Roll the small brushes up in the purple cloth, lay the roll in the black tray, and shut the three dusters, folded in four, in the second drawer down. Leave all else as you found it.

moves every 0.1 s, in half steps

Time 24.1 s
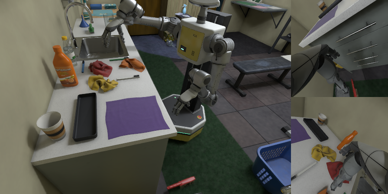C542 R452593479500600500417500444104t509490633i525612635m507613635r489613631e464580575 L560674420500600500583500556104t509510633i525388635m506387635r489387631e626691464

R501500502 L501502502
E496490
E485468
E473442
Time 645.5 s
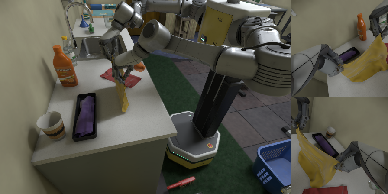C542 R452595432502600494420498440000t517543635i527553635m508555637r489552631e490552539 L474593384493598516598504519000t518453633i526440636m506443634r489446632e575545326

R473528491t503524491 L474536489t501484493e485514505
R471530490t503524491 L474534489t501484493
R471530490t503524491 L472534488t501484493
R474532489t503524491 L472534488t501484493
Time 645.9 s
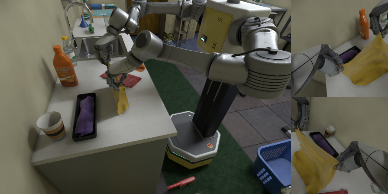C542 R446601430502600494420498440000t517543635i527553635m508555637r489552631e489555535 L468600381493598516598504519000t518453633i526440636m506443634r489446632e572549327

R472532488t503524491 L472532486t501484493
R472532488t503524490 L472532488t501484493
R472532488t503524490 L472532488t501484493
R473534491t503524491 L474534489t501484493
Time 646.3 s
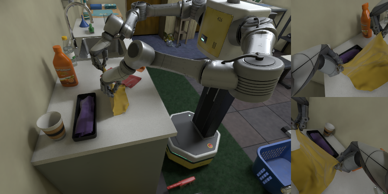C542 R439607427502600494420498440000t517543635i527552635m508554637r489552631e489559530 L462607378493598516598504519000t518453633i526440636m506443634r489446632e568553329

R473536491t503524491e499510471 L476534489t501484493
R475538491t503524491 L477536492t501484493
R479536492t503524491 L479538492t501484493
R485532495t503524491 L485534493t501484493
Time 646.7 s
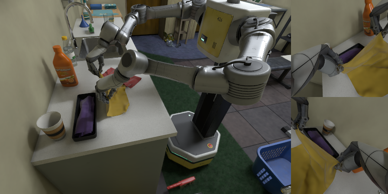C542 R434615424502600494420498440000t517543635i527553635m508555637r489552631e489562525 L456615375493598516598504519000t518453633i526440636m506443634r489446632e565558331

R491524496t503524491 L490524498t501484493
R496514501t503524491 L496512499500500502500t501484493
Rt503524491 Lt501484493
Rt503524491 Lt501484493
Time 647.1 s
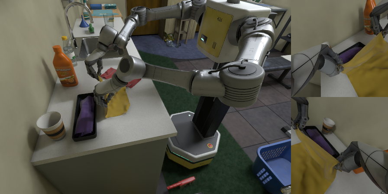C542 R432618424501600494420498440000t517543635i527553635m508555637r489552631e489565524 L455618374493598516598504519000t518453633i526440636m506443634r489446632e564560332

Rt503524491 Lt501484493
R502500500502500500500t503524490 Lt501484493
R504500503t503524490 Lt501484493
R511500506500502502500t503524491 L507500505500500502500t501484493
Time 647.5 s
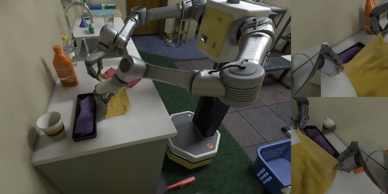C542 R432618424501600495420498440000t517543635i527552635m508554637r489552631e489564523 L455618374492598516598504519000t518453633i526440636m506443634r489446632e564560332

R520500512497502506500t503524491 L514500511499502504500t501484493
R530500516497504507500t503524491 L522500514499502506500t501484493
R535500519498504508500t503524491 L526500515499502506500t501484493
R539502520498504510500t503524491 L528504515498502508500t501484493e516504491
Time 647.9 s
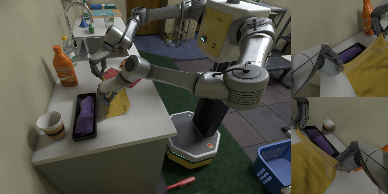C542 R437618426496600493418493443000t517543635i527552635m508554637r489552631e490567529 L458618376489598516598508518000t518453633i526440636m506443634r489446632e567562330

R539506520498506510500t503524491 L530508516498502508500t501484493
R537512519496506509500t503524491 L530510516496502509500t501484493
R535514517496504509500t503524491 L530514516496504509500t501484493
R535518517496502509500t503524491 L530518516498504512500t501484493
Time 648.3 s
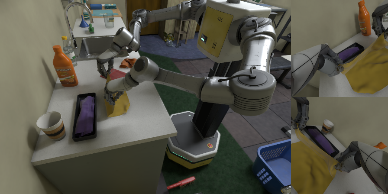C542 R444619429488599491417485446000t517543636i527553635m508554637r489552631e491572536 L464620379483598513598515516000t518453633i526440636m506443634r489446632e572565328

R535522517498502510500t503524491e507520518 L528520514498504512500t501484494
R536524515498504510500t503524491e507522516 L530522514496504511500t501484494
R534522515496504509500t503524491e509526516 L530524514496504511500t501484493
R533524517496504509500t503524491e511530516 L528526514498504512500t501485493
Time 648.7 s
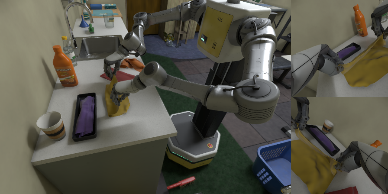C542 R451623432481597489417478448000t517543636i527553635m508554637r489552631e493577540 L469624382475596511596524513000t518452633i526440636m506443634r489446632e578572326

R532526516498504512500t503524491e511530514 L528524514498504512500t501485493
R532528514498502512500t503524491 L528526512496504511500t501485493
R530528512496502511500t503524491 L527528509496502511500t501485493
R530530512496502511500t503524491 L524532511495502513500t501485494
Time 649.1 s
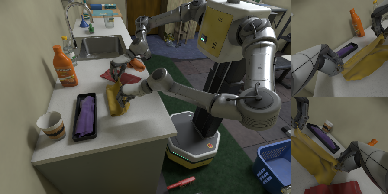C542 R457628435472595487418470451000t517543636i527553635m508554637r489552631e496585543 L474629384467594510594532510000t518453633i526440636m506443634r489446632e584580326

R530532512495502513500t503524491 L524532513495502513500t501484494
R528532514495502513500t503524491 L526532513495502513500t501484494
R526530511496502511500t503524490 L524530511497502514500t501485493
R522524510496502509500t503524490e511522504 L521524508498502510500t501485493
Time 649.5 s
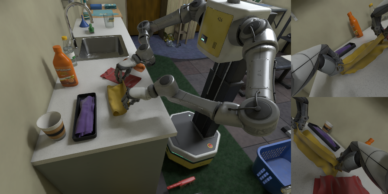C542 R462634437464592485421461453000t517543636i527552635m508554636r489552631e500594546 L479635386458591507591541508000t518452633i526440636m506443634r489446632e590590327

R517518507498502508500t503524490 L515518507498502508500t501485493
R509512504t503524491 Lt501485493
Rt503524491 L502506502t501485494
Rt503524491 Lt501485494
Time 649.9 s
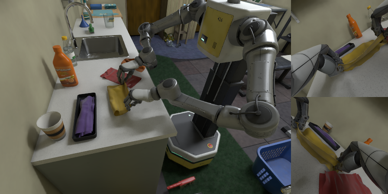C542 R464637438460590485422458454000t517543635i527552635m508554636r489552631e502596546 L480637386455589507589544506000t518453633i526440636m506443634r489446632e593594328

Rt503524490 Lt501485494
Rt503524490 Lt501485493
Rt503524491 Lt501485493
R502500502t503523491i495489495m498492496 Lt501486494i497512495
R504500503t501512495i498499499m498500498r500507501 L504500501t500495498i498504498m500497500r500494500
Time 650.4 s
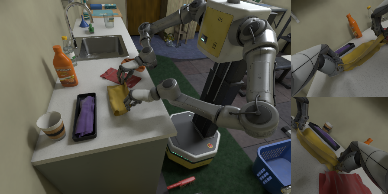C542 R464637438460591485422458454000t517543635i526553635m507554636r489552631e502596546 L480637386455589507589544507000t518453633i525441636m506443634r489446632e593594328

R506500503498500500500t499495498i500511500m499511499r500514500 L506498501t498510501i499493500m501489501r500489500e495486495
R507498505t498486499i500518500m499514500r500518501 L507498503t497518502i500487500m501486501r500485500
R509496506t497484500i499518501m500514500r500511499 L509496504t497520502i500487500m500487501r500491499
R509496504i499512500m500510500r500509499 L511498504t498511501i500492500r500491500
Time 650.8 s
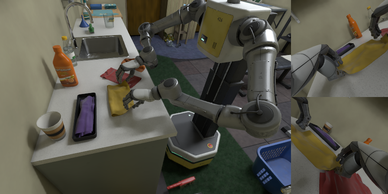C542 R465636438461591484422458454024t515530634i525572636m506569636r489569631e502596547 L482636386455589507589544507026t515470634i525428635m506428635r489432631e593592327

R509498504t499496500i499504500 L509498504498500500500i500498500m500497500
R507498503i500500499m500502500r500503500 L507498503
Ri500499500 L506498503
R504500503
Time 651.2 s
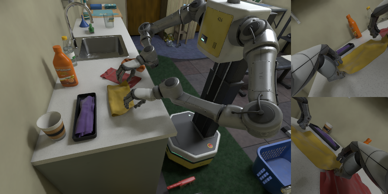C542 R466635439461591484422458454029t515528634i525573635m506573635r489573631e502596547 L483636387455589506589544506029t515472635i525427635m507427635r489427632e594592327

hold
hold
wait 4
R506486503499500496500 L506486503500500498500
R511470508500502492500 L511470506501502494500
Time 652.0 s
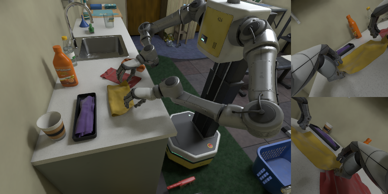C542 R467633439463591483421459455028t515528634i525572636m506573635r489573631e502596548 L483634387456590507590543506029t515472635i525427635m507427635r489427632e594591326

R512454521502502490500e485458513 L512454510502502490500
R514446531504500489500e483446523 L513446517500504488500
R512448545504500489500e489446537 L508448524498506487500
R509454559504502489500e495448548 L504456531496508487500
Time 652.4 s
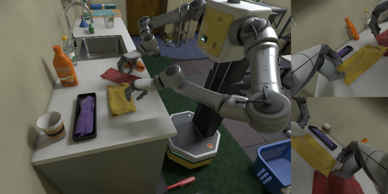C542 R470623446470594486418467454028t515528634i525572636m506573635r489573631e500587553 L485624391464593508593536503029t515472635i525427635m507427635r489427632e590581324

R508460567504502489500e501448557 L502460533494510487500
R507460569504502489500e507448560 L499464535492512486500
R507462571504502489500e511444561 L499464535492510488500
R507462571504502489500e515442562 L499464535494510489500
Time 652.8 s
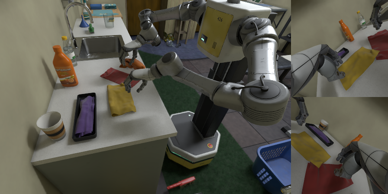C542 R471615460477597489415474455028t515528634i525572636m506573635r489573631e501577566 L486616397473596506596527495029t515472635i525427635m507427635r489427632e582571324

R507462571504502491500e519442561 L499466535494510487500
R507462571504502491500e523436561 L499464535494512487500
R507464569504502489500 L499464535494512489500
R506464566504502489500 L500466533496510489500
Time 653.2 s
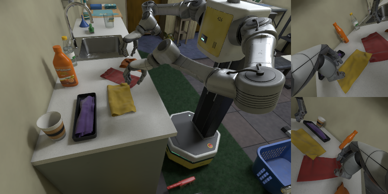C542 R473607475484598491412482455028t515528634i525572636m506573635r489573631e506565579 L485609404482598504597518486029t515472635i525427635m507427635r489427632e574561327

R506470554504502491500 L499472526496508491500
R505478540503502494500 L501480518497506493500
R502490521 L502490509
hold
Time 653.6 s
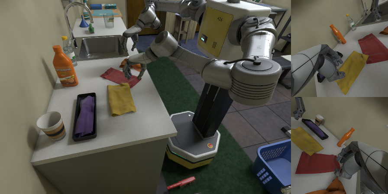C542 R473603482487599493411485456028t515528634i525572636m506573635r489573631e511558586 L485605408486599503597514482029t515472635i525427635m507427635r489427632e570556329

hold
R502500498
L502500500
hold
R501502506 L498502508500504502500t500501500i500499500r500499500
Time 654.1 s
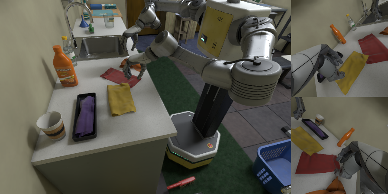C542 R473603482487599493411486456028t515528634i525572636m506573635r489573631e511558586 L485605408486599503597514482029t515472635i525427635m507427635r489427632e569556329

R497502516500496498500 L494506519500510502500
R490500529500494498500 L489512535501516504500r500499500
R484500542500492500500 L486516552503524505500
R482500550500490500500 L482518562505530507500e470514521
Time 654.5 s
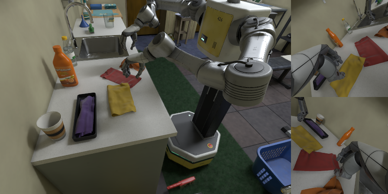C542 R471603487488599493413486452028t515528634i525572636m506573635r489573631e516555592 L483607414484599505594517472030t515473635i525426635m507427635r489426632e566559331

R482500553500488498500 L482518564505532507500e470510521
R482500552500488498500 L482520562507530507500e469518525
R482500550500488500500 L480518561507530507500e469516525
R480500549502490500500 L480518561506530509500e466512528
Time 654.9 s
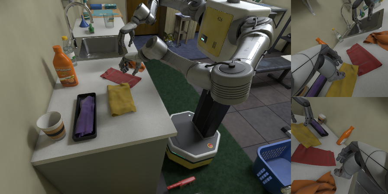C542 R467603498490599493418487445028t515528634i525572636m506573635r489573631e524548600 L478610428482597513585522452030t515473635i525426635m507427635r489426632e559563336

R482502552502490498500 L480520561504530509500e463510532
R482500552500490498500 L480520561505530507500
R482500552500490500500 L482518562507532507500
R482500550500490500500 L482518562507532507500
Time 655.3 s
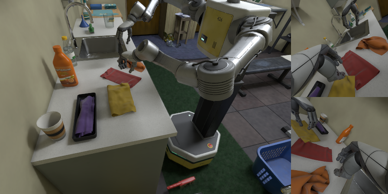C542 R462603509491599493422489439028t515528634i525572636m506573635r489573631e532542604 L473614441480596520571528435030t515473635i525426635m507427635r489426632e552564343

R483500548502488498500 L480518561505530507500
R481500547502488498500 L480522561505528507500
R481502545500490500500 L480524561507528507500
R483502546500490500500 L482530562509528506500
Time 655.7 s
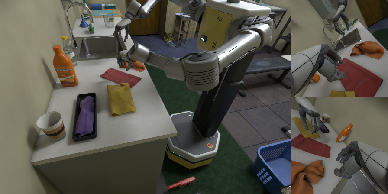C542 R458603519493599493427490432028t515528634i525572636m506573635r489573631e536537606 L468619455481594528554533423030t515473635i525426635m507427635r489426632e543562352

R483504544502488500500 L482532562511526506500
R482504543502488498500 L482534564511524504500
R482506541502490498500 L482536564511522504500
R480504541500490500500 L482536564511522506500e448456600
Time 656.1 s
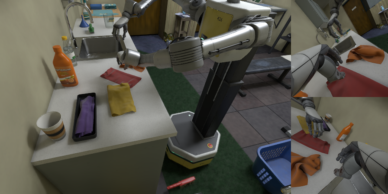C542 R453604529494600493433491426028t515528634i525572636m506573635r489573631e538535607 L464625469484591538538541417030t515473635i525426635m507427635r489426632e532555367

R482506543500488500500 L482538562511522506500e453476607
R482504541502488500500 L482536562511524504500e460494612
R482504541502488498500 L484536564511524504500e468516612
R483504535502490498500 L485532556509520504500
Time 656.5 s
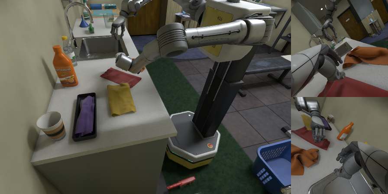C542 R449605538495600493439491421028t515528634i525572636m506573635r489573631e538535607 L460633483489587548522549416030t515473635i525426635m507427635r489426632e523554390

R488502528502492500500 L489526545507516503500
R495502515 L495516527506510503500
R501500506
hold
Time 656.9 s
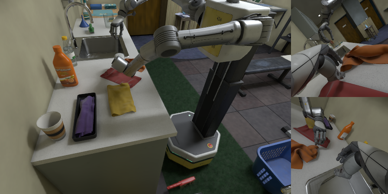C542 R447605542495600493442491419028t515528634i525572636m506573635r489573631e537535607 L458637490491585552514553416030t515473635i525426635m507427635r489426632e522560400

R502498498500500500500
R502500498
L502502500
L504502503
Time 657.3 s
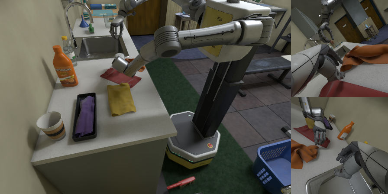C542 R447605542495600493442491419028t515528634i525572636m506573635r489573631e537535607 L458637490491585552514553416030t515473635i525426635m507427635r489426632e522560400

L503504507
L502506513e499516514
L501508518e501522516
L498510520e500522522
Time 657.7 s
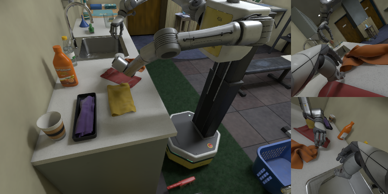C542 R447605542495600493442492419028t515528634i525572636m506573635r489573631e537535607 L457638493491585552514553416030t515473635i525426635m507427635r489426632e522563401

Re493496495 L498510522
L499508524
L499506524
L500504520
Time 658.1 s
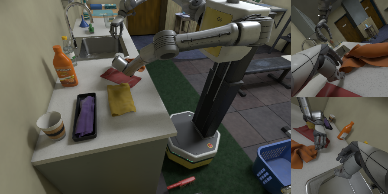C542 R447605542495600493442491419028t515528634i525572636m506573635r489573631e537535606 L456639498491585552514553416030t515473635i525426635m507427635r489426632e522566406

L499504516
L500502508
hold
L502500498
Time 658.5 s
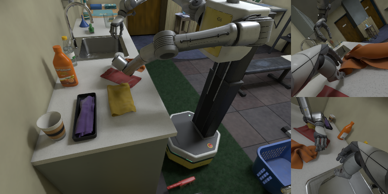C542 R447605542495600493442492419028t515528634i525572636m506573635r489573631e537535606 L456640500491585552514553416030t515473635i525426635m507427635r489426632e522567409

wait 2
L504500499
Lt501497500i500502500m500501500r500502500
Lt501494500i500505500m500504500r500506500
Lt501494500i500505500
Lt501495500i500505500m500504500r500506500
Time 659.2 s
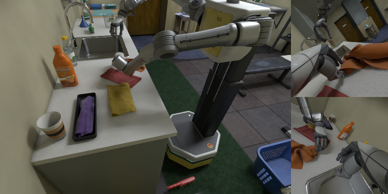C542 R447605542496600493442492419028t515528634i525572636m506573635r489573631e537535606 L456640500491585552514553416021t516468635i525430636m507430635r489431632e522567409

Lt501495500i500505500m500504500r500506500
Lt501495500i500505500m500504500r500506500
Lt501495500i500506500m500504500r500506500
Lt501495500i500506500m500505500r500506500
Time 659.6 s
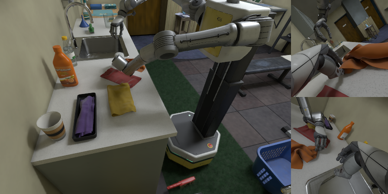C542 R447605542496600493442491419028t515528634i525572636m506573635r489573631e537535606 L456640500491585552514553416010t516462635i525436636m507435635r489438632e522567409

Lt501495500i500506500r500506500
Lt501495500i500506500m500505500r500506500
Lt501495500i500507499m500505500r500506499
Lt501495500i500507499m500505500r500505499
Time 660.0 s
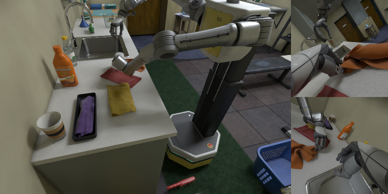C542 R447605542496600493442491419028t515528634i525572636m506573635r489573631e537535606 L456640500491585552514553416000t517457635i526442636m507441635r489446632e522567409

Lt501493499i499507498m500505500
Lm500505500
Lt501496499i498504499m500505500
Lt501491497i498506498m500502499
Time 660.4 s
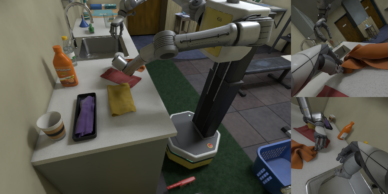C542 R447605542496600493442491419028t515528634i525572636m506573635r489573631e537535606 L456640500491585552514553416000t517458636i526443636m507445636r489449631e522567409

Lt502483494i497510496m499503497
Lt503475491i496514494m499505496
Lt503474490i496515494m499506497
Lt503475490i496516494
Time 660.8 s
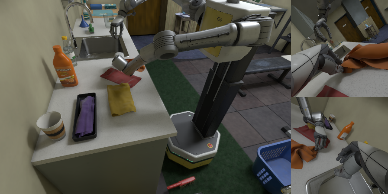C542 R447605542495600493442491419028t515528634i525572636m506573635r489573631e537535606 L456640500491585552514553416000t517456635i526442637m506446635r489449631e522567409

Lt503475491
Lt503475490
Lt503475490
Lt503475490
Lt503475490
Lt503475490
Lt503475490
L505500497t503475490
L505500495t503475490
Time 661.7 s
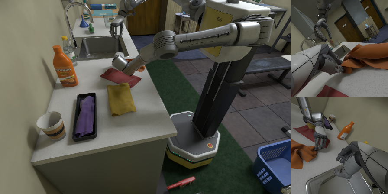C542 R447605542496600493442491419028t515528634i525572636m506573635r489573631e537535606 L456640500491585552514553416000t517456636i525443637m506446635r489449631e522567409

Lt503475490
Lt503475490
Lt503475490
Lt503475490
L504494499498498500500t503475490
L506480499496496499500t503475490
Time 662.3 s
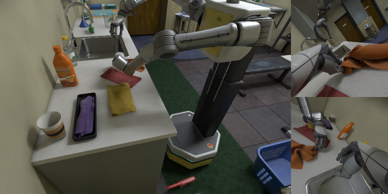C542 R447605543496600493442491419028t515528634i525572636m506573635r489573631e537535606 L456639500491585551515552416000t517456636i525443637m506446635r489449631e522566408

L506460501494494499500t503475490
L506442501490492498500t503475490
L506434501486488497500t503475490
L506430501486488497500t503475490
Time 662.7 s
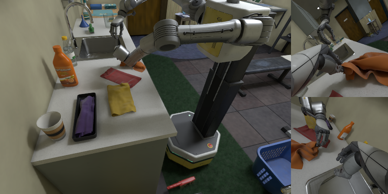C542 R447605542496600493442491419028t515528634i525572636m506573635r489573631e537535606 L456627500489589544522545414000t517456636i525443637m506446635r489449631e521555404

L506430501489486494500t503475490
L506432499494480491500t503475490
L505436497496474489500t503475490
L505438495498472487500t503475490
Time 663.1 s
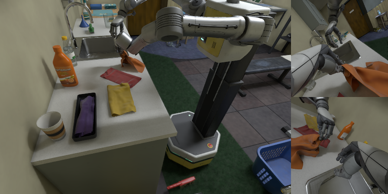C542 R447605543496600493442491419028t515528634i525572636m506573635r489573631e537535606 L456613500489592537538539416000t517456636i525443637m506446635r489449631e522543399

L505438495501472486500t503475490
L507438495501470486500t503475490
L507438495500470488500t503475490
L505438493500470488500t503475490
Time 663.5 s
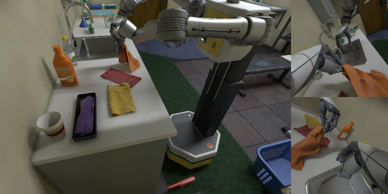C542 R447605542496600493442491419028t515528634i525572636m506573635r489573631e537535606 L457600499490593536559534427000t517456636i525443637m506446635r489449631e523542391

L505438495500470488500t503475490
L505440493501470486500t503475490
L503440493503472486500t503475490
L502440488503472486500t503475490
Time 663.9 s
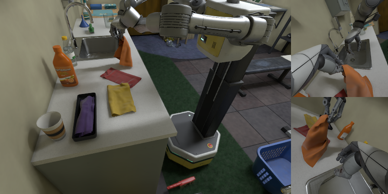C542 R447605543496600493442491419028t515528634i525572636m506573635r489573631e537535606 L457587498492593535577528442000t517456636i525443637m506446635r489449631e525537388

L501440482503470486500t503475490
L502440480503470486500t503475490
L500440478504472489500t503475490
L500440478504472489500t503475490
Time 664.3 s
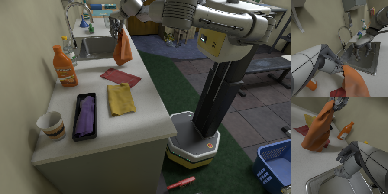C542 R447605542496600493442491419028t515528634i525572636m506573635r489573631e537535606 L456575493493593536589522461000t517456636i525443637m506446635r489449631e526529387

L500442478503470486500t503475490
L500440480503470486500t503475490
L502446480502474488500t503475490
L501456484502480490500t503475490
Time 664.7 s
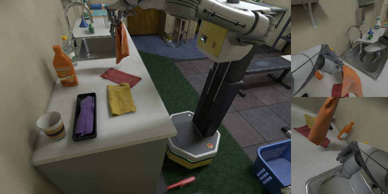C542 R447605543496600493442491419028t515528634i525572636m506573635r489573631e537535606 L456563490495593537597513480000t517456636i525443637m506446635r489449631e529520387

L502472488501486494500t503475490
L503488493t503475490
L503498496500498500500t503475490
Lt503475490
